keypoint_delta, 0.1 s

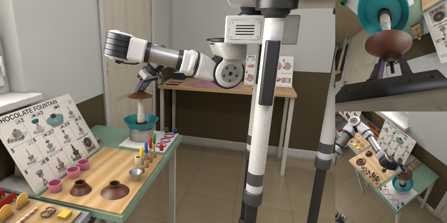R -133 286 1331, -49 78 39, -61 0 -79, 37. Base. Camera 562, 0 29 96, 100 0 0

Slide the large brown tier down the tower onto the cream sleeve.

R500530500492500490508500510
